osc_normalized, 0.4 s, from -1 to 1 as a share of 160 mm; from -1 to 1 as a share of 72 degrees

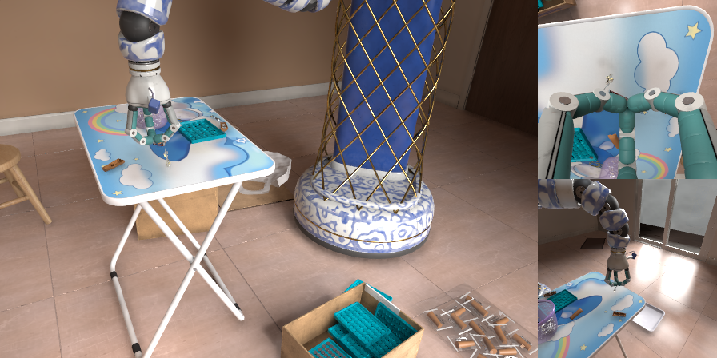R 879 -431 77, -6 -2 -100, 15 -99 1, 3, tips 0 -9 132, 8 4 133, -8 4 133. Camera 1616 40 445, -85 -24 -47, -29 96 4

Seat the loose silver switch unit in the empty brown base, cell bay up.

[0.008, 0.011, -0.001, -0.017, -0.005, -0.437, 1.00, 0.000, 0.000, 0.000, 0.000, 0.000, 0.000, 0.000, 0.000, 0.000]
